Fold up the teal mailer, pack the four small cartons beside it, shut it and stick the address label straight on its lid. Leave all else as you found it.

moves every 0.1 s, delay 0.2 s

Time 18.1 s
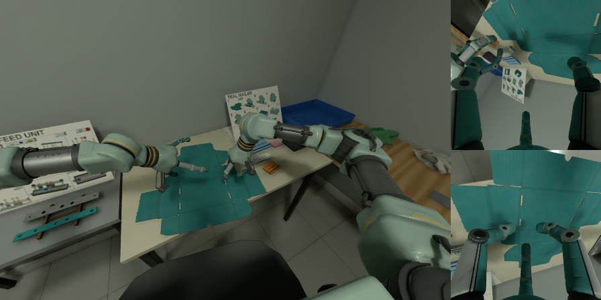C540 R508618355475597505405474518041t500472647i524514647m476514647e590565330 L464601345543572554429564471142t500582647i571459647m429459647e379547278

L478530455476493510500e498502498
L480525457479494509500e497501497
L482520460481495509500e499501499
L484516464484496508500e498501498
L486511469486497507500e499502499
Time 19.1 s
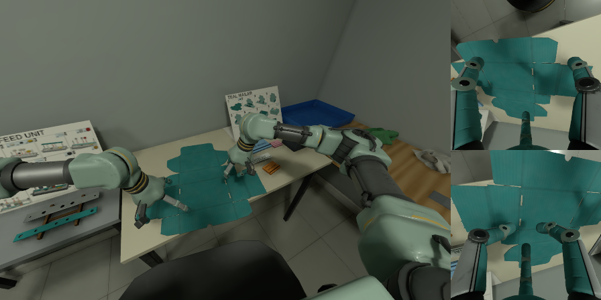C540 R508618355475597505405474518041t500472647i524514647m476514647e590566330 L451618318521596519426528439142t500582647i571459647m429459647e377547275

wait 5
L501498498
hold
hold
L500498498
hold
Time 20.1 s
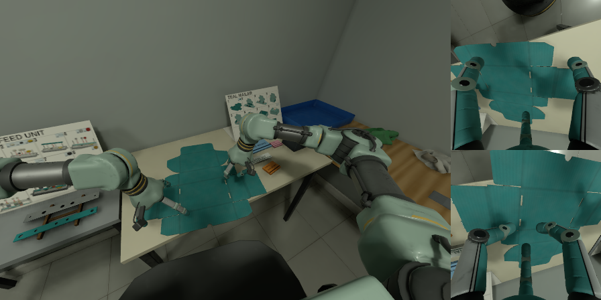C540 R508618355475597505405474518041t500472647i524514647m476514647e590566330 L450618316520597517426526438142t500582647i571459647m429459647e377547275

hold
Lt500495502i498501501m502501501
Lt500470509i489505505m510506505
Lt500437509i469515510m529517510
Lt500412494i449525508m549529508
Lt500416477i452524504m547528504
Lt500447477m532519500
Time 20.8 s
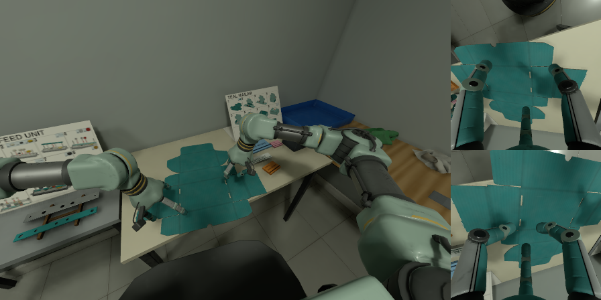C540 R508618355475597505405474518041t500472647i524514647m476514647e590566330 L450618316520597517426526438072t500523657i546471656m453473656e377547275

Lt500477486
Lt500492494i497502499m503502499
Lt500502501i498503494m504502494
Lt500514508i497505479m504502479
Lt500524512i500504461m503501461
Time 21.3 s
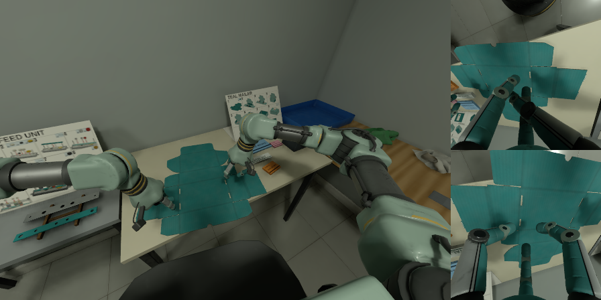C540 R508618355475597505405474518041t500472647i524514647m476514647e590566330 L450618316520597517426526438027t500470633i513488654m485492655e377547275

Lt500524511i506500460m496497460
Lt500517508m494495475
Lt500513506i500497488m499496487
Lt500507503i502498497m497498495
Lt500505501i501499498
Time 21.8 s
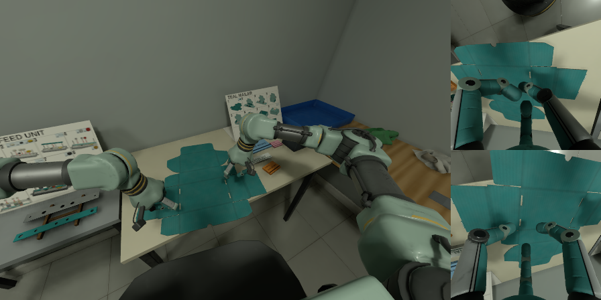C540 R508618355475597505405474518041t500472647i524514647m476514647e590566330 L450618316520597517426526438010t500495646i515492610m485492612e377547275

R495504501500500499500 L508504498501497500500
R485514506500502495500 L524514495504491499500t500501500
R474525511500503492500 L540524492507485498500
R467532515500504490500 L551530490509481497500
R465535516500504489500 L555532489511479496500e544538541
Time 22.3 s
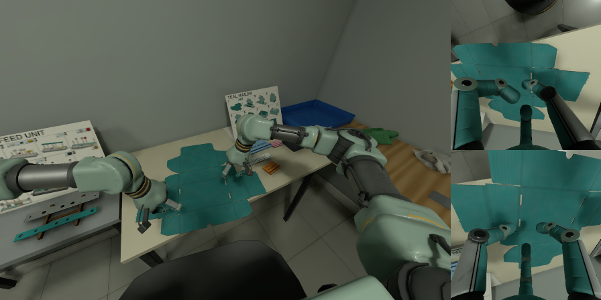C540 R504622357478597505404478519041t500472647i524514647m476514647e584567332 L455622316519596521431528434009t500500647i516491608m483491608e380549280

R464536516500504489500 L557532488511479495500e552544541
R464536515500504489500 L558531488511478495500e561548540
R464536515500505489500 L558531488511478495500
R469533513500504491500 L558532488511478495500
R479530508 L558532489512478495500
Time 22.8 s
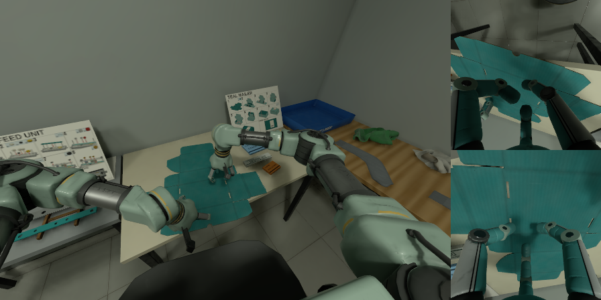C540 R491636363493600504403493524041t500472647i524514647m476514647e561572336 L477635312514591539453541422009t500500647i516491608m483491608e401564296

R490525503501501497500 L551527490510481495500
R497520500 L535517492507487497500
R500515499 L518507495504493498500
R500513499
R499510499
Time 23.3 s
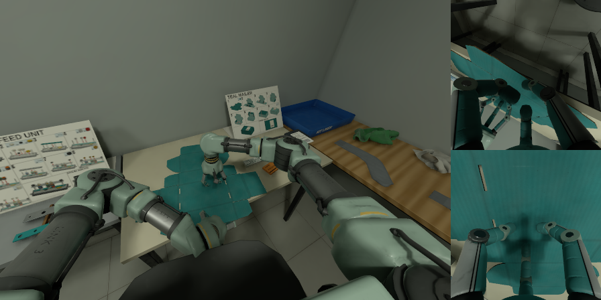C540 R485647365499600505404498527041t500472647i524514647m476514647e550577335 L494644310508585552473552419009t500500647i516491608m483491608e425579303

hold
Rt500501500i501501500
Rt500502500
Ri501502501
Rt500503500
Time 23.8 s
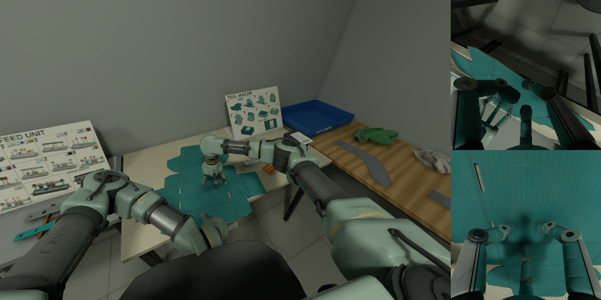C540 R485647366499600505404498526041t500471646i524514646m476514647e550578336 L494644311508585552474553419009t500500647i516491608m483491608e426580304

Ri501503502
hold
hold
L499499500
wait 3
R500509498 L499508500
R500510498 L499516500
L499523502502500500500
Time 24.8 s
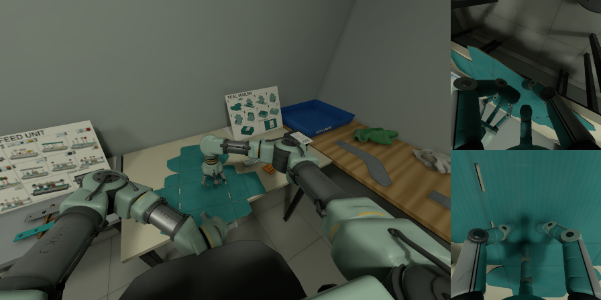C540 R485647366499600505404498526041t500471647i524514646m476514647e549578336 L494645311508585552474553419009t500500647i516491608m483491608e425580304

Rt500501500i500500501 L498524505504500501500
Ri501501501 L497519510506500502500
L496512513508500502500
Rt500503501i501502502 L496505515509500502500
Ri502503502 L496500514510500502500
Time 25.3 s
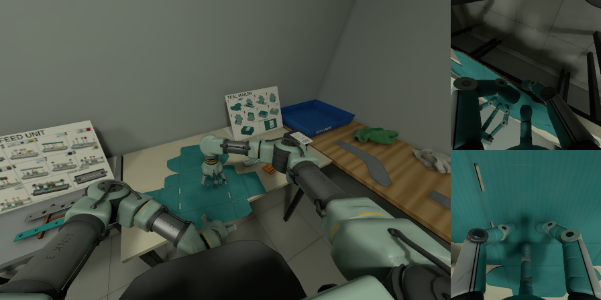C540 R485647366499600505404498526041t500471646i524513646m476514647e549578336 L493653314507582557473556422009t500500647i516491608m483491608e425587301

Rt500505501i502504503 L497492510510500502500
L498485505511500502500e506500501
R500511498 L499478502512500503500
L499474503511500503500
L495471506505500501500t500498499
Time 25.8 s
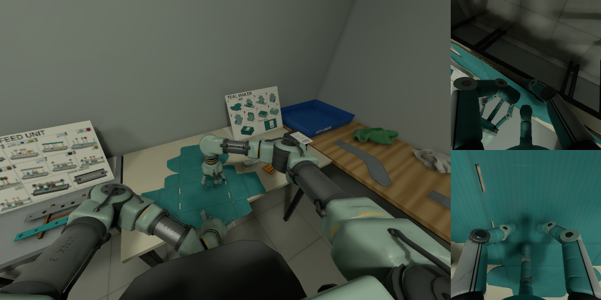C540 R485647366500600505404498526040t500472648i524514647m476514647e549578336 L492650318504574568471566430010t500502648i516491608m483491608e426589301

L491469510498500499500t500496498
L483468513492500498500t500494497
L478469516489501498500t500493496
L473472518483507498500t500492495
Rt500497499i503497500 L470474521478514498500t500491495
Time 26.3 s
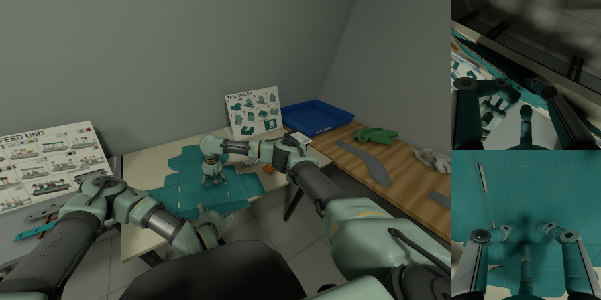C540 R485647366499600505404498527039t500474647i522517647m476514647e549578336 L488639321504575566471564429012t500505649i516491608m483491608e421580302

Rt500495498i506493499 L469479524476520497500t500492495
Rt500492499i510489499 L469483527477523496500t500493496
Rt500491500i512488500 L469488530483522496500
Rt500491503i514489502 L470491532488520497500
Rt500492505i511495503m500501500 L475498533492519498500
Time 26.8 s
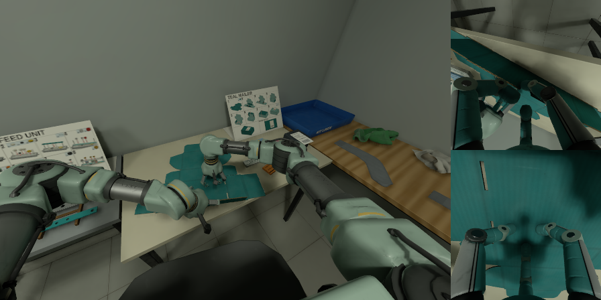C540 R485648366498600505404497527039t500472644i525510644m476514646e550578336 L477633329519590538455543422011t500498645i516491608m483491608e400563295

L481503534494518499500t500498499
Rt500502503i495514503 L487508532495517499500t500499500
Rt500502503i495516504 L491511528496515500500t500500501
Ri496517504 L494512522497512500500t500501501
Rt500498502i496517503 L496512517498510500500t500502501
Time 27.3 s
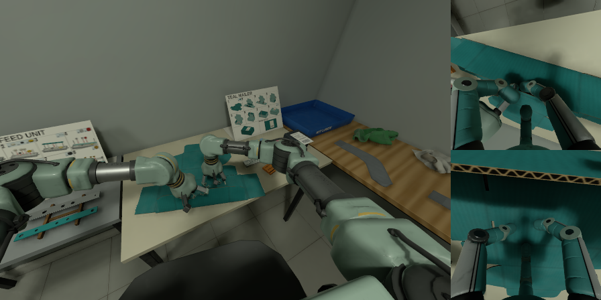C540 R485648366499600505404498526038t500475646i525511646m476514647e550578336 L470634341528593524437537431012t500496645i516491608m483491608e395561293

Rt500493501i497518502 L497510512498507500500t500503501
Rt500489501i498518502 L497508508498505500500
L498505505t500504502
hold
Lt500505503
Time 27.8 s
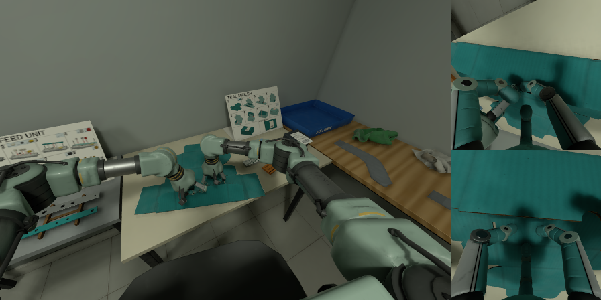C540 R485648366498600505403497526038t500473646i519517646m476514647e550578336 L469637345530593519431535437012t500497644i516491608m483491608e396564294

Lt500506503
Lt500506504
Lt500507504
L498503501500500501500
L499503503501503501500t500507504
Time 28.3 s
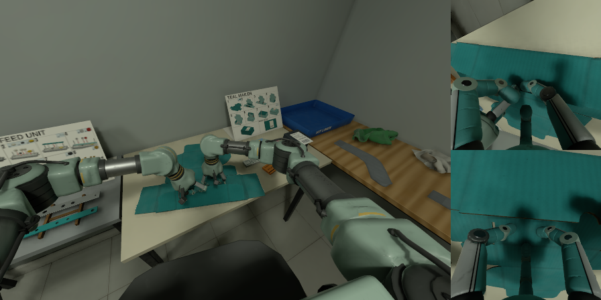C540 R485648366498600505403497526038t500473646i518519646m476514647e550578336 L469637346530593518430535437011t500497645i516491608m483491608e397564294

L500504504501506501500t500508504
L500506505500507500500t500508505
L500508504500506500500
L499509503499504500500t500508504
L500507500500501501500t500508504
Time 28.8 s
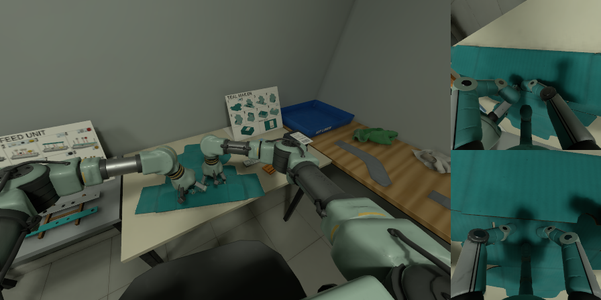C540 R485648367498600505403497526038t500473646i518519646m476514647e550578337 L469637347531593517427535442010t500499646i516491608m483491608e397565295

L501500488502492501500
L501491472505482500500t500509505
L497487455507477498500
L491484445510479495500t500507503
L481490442511492491500t500503502
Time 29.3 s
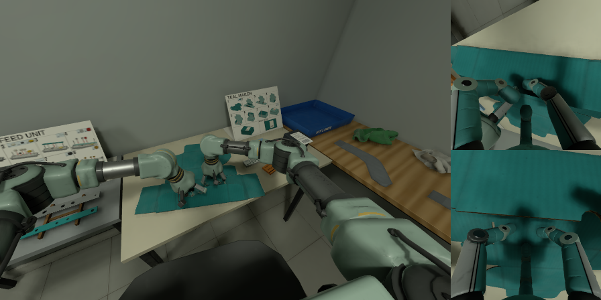C540 R485648366498600504403497526039t500472646i518519646m476514647e550578336 L469636340529593524434538435012t500505649i516491608m483491608e393563292

L472497445513506488500t500501501e441517438
L462505453513517485500t500494497
L458508462514520483500t500493496
L461509475513518485500t500494496e456506429
L468507485511513487500t500497498e472498449
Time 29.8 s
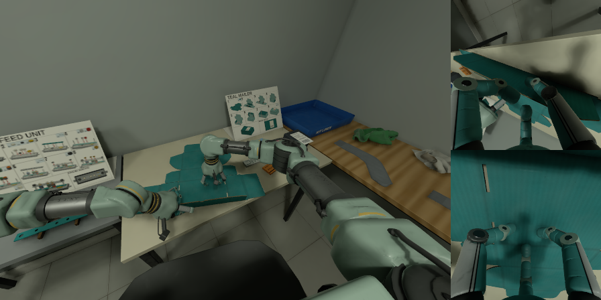C540 R485648366498600505403497526039t500472646i517520646m476514647e550578336 L459635321544582537439558446011t500503648i516491608m483491608e372568268

L474506494508510489500
L478506497506508490500
L478506499506507490500e492492483
L478506501506506491500
L478507503507505492500
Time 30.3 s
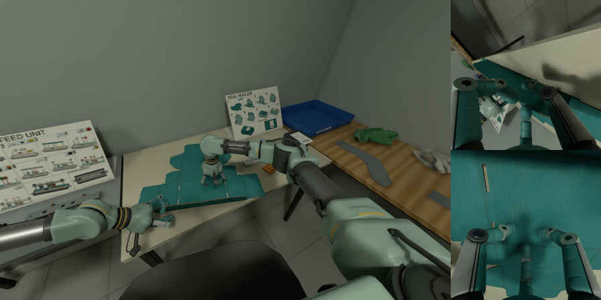C540 R485647366498600505403497526039t500472646i517521646m476514647e550578336 L448637316562569537442573462010t500500647i516491608m483491608e364566253

L480507503506505493500
L481507502506505493500
L481506502506505492500
L479509505506505491500
L478512509505505491500
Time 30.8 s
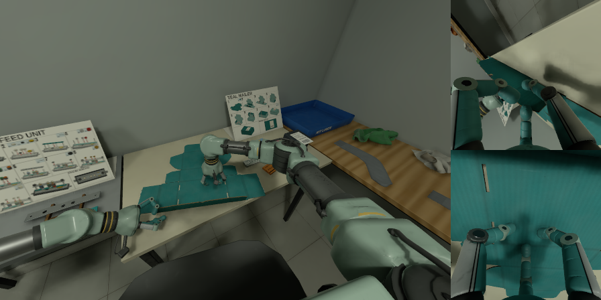C540 R485648366499600505403497526040t500472646i517521646m476514647e550578336 L440641317571559538448581472010t500500647i516491608m483491608e363574243

L482510509504504493500
L490505506503502495500
hold
hold
hold
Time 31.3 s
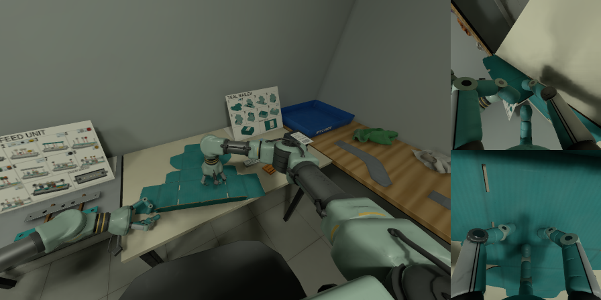C540 R485648366499600505403497526040t500472646i517522646m476514647e550578336 L434644319578550537454586478010t500500647i516491608m483491608e364583239

hold
hold
hold
L501500500
L502500501
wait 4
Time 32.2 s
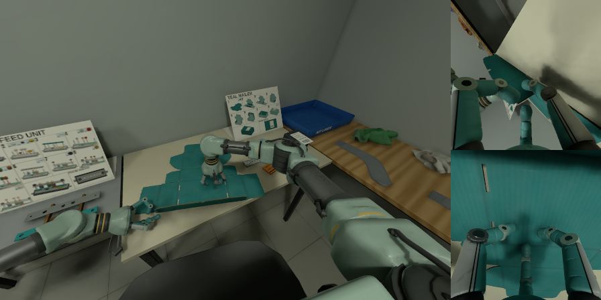C540 R485648366499600505403497526040t500472646i517522646m476514647e550578336 L434644320578550537455587479010t500500647i516491608m483491608e364583239

L501496512
L500493524e507506518
L499491535500504500500e512510528
L499491538500510500500e517513536
L502492538500517500500e524516545
L506493537500521500500e532519553
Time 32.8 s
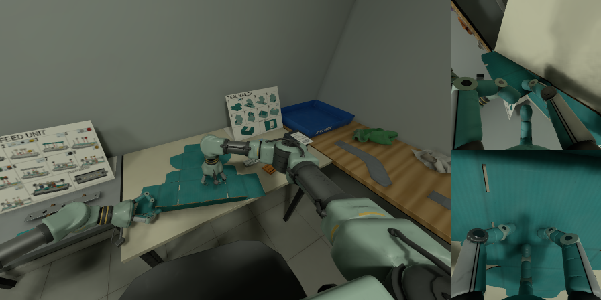C540 R485648366499600505403497526040t500472646i517522646m476514647e550578336 L433642328579550534454587480009t500500646i516491608m483491608e367586246

L513493534500519501500e534518552
L520492530500515501500e533516545
L527491523t500499500e527513533
L532490516499505500500e522511524
L535490509495508501500e522504527
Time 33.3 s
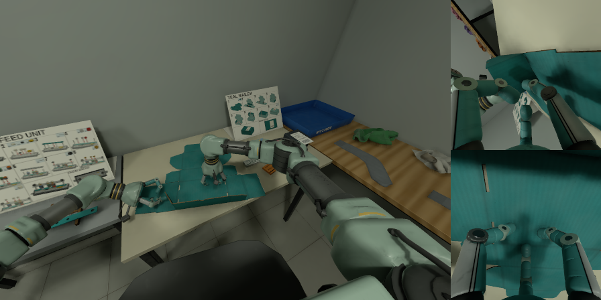C540 R485647366499600505403497526040t500472646i517522646m476514647e550578336 L438639340585550515450586491010t500501647i516491608m483491608e378592264

L537490503491513503500e525495536
L537491497487517509500
L536493492484518515500
L534496487483518520500
L532499483483516522500
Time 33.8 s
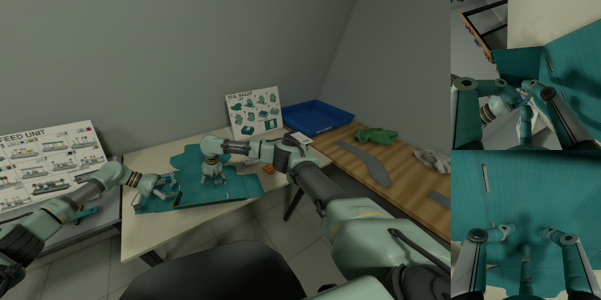C540 R485647366499600505403497526040t500472646i517522646m476514647e550578336 L452636341582556495443582490009t500500647i516491608m483491608e387589277

L528503479485513521500
L523506479489509516500
L506503493497502504500
L488497509507495491500
L471495520514487482500
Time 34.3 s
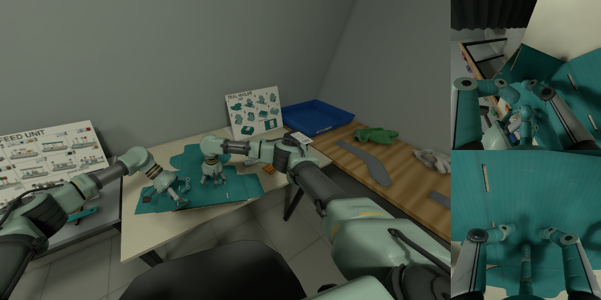C540 R485647366498600505404497526040t500472646i517522646m476514647e550578336 L461637334565571471424564487010t500500647i516491608m483491608e394582287

L462497521519483478500
L456500517519481479500
L453502512518481483500t500501500
L451502507514484489500
L451502505509486496500
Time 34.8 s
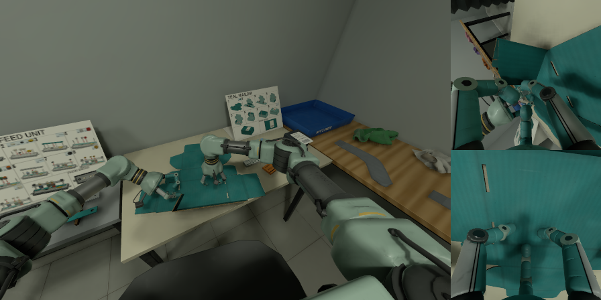C540 R485647366498600505404497526040t500472646i517522646m476514647e550578336 L448636341584555500445583490010t500499646i516491608m483491608e385591273

L458503514503485506500
L467504525498482515500
L475505536494479521500
L478506541492478524500
L479507545491477526500
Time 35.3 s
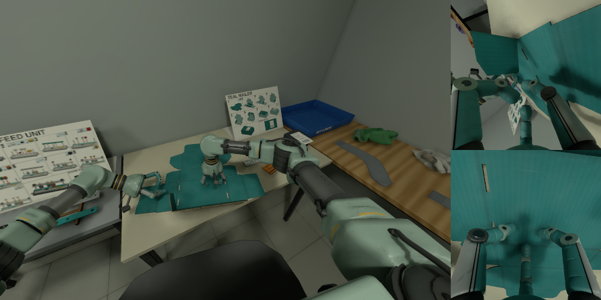C540 R485647366498600505403497526040t500472646i517522646m476514647e551578336 L432638348576561521442579482009t500500646i516491608m483491608e380590267

L479508547489478526500
L479509549488478526500
L480509547487480525500
L485506535490485519500
hold
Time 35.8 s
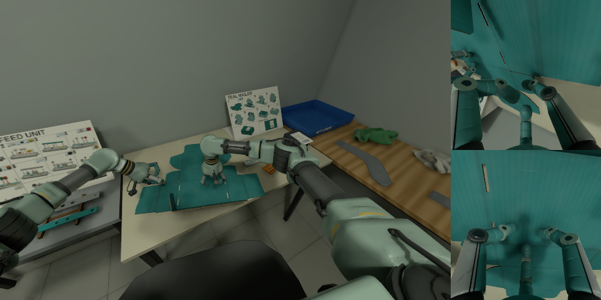C540 R485647366498600505403497526040t500472646i517522646m476514647e550578336 L422643367544585527429552453009t500500646i516491608m483491608e387580282

hold
hold
hold
hold
L501507500
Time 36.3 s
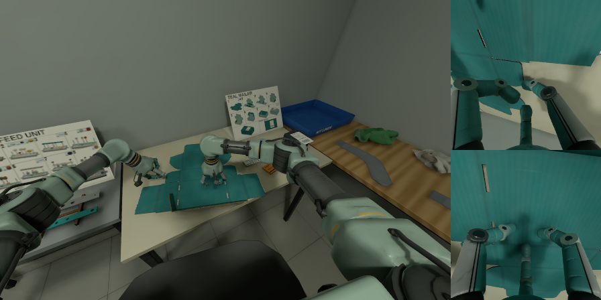C540 R485647366498600505404497526040t500472646i517522646m476514647e550578336 L419644371534591526428542445009t500500646i516491608m483491608e392577287

L502513499
L504516499
L507512500
L509508501
L509503501
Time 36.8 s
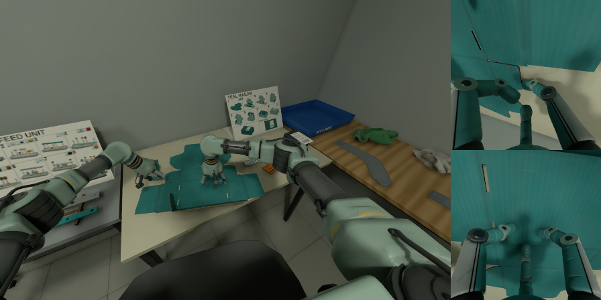C540 R485647366498600505404497526040t500472646i517522646m476514647e550578336 L420648371534591525428542445009t500500646i516491608m483491608e394580288

L510501501
L510500501
hold
hold
Lt500499500
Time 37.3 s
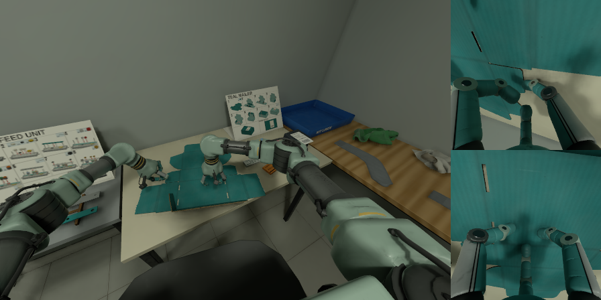C540 R485647366499600505403497526040t500472646i517522646m476514647e551578336 L422649372533591526428542444010t500501647i516491608m483491608e395580289

hold
Lt500498500
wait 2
L506499500t500497499
L505497499
L504496499504501493500
L503495498509501487500
L502495497513500482500
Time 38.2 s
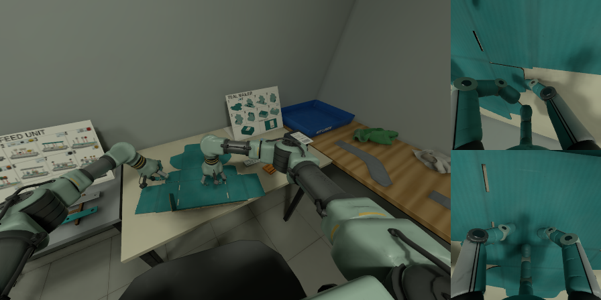C540 R485647366498600505403497526040t500471646i517522646m476514647e551578336 L422648372533591526428542445011t500502648i516491608m483491608e395580288

L502495497515500480500t500495497
L503496498515500480500t500494497
L503495499514500481500t500493496
L505493500511500486500t500493496
L507491500t500493496
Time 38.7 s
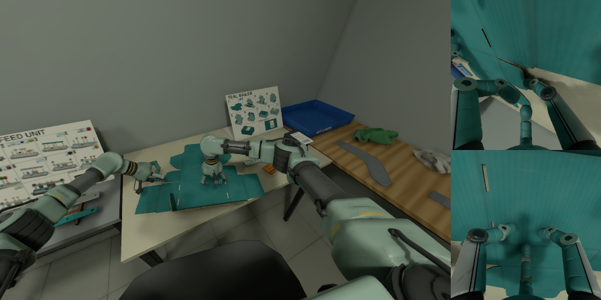C540 R486647366499600505403497526040t500471646i516522646m476514647e551578336 L422646372553574541441567455011t500502648i516491608m483491608e388589278

L509489501502500497500
Rt500501501i513488500 L510488501499500501500
Rt500502501i515490500 L512486502496501505500
Rt500503501i517491499 L514485503495501507500t500500501
Ri518491499 L515485503495501506500t500502501
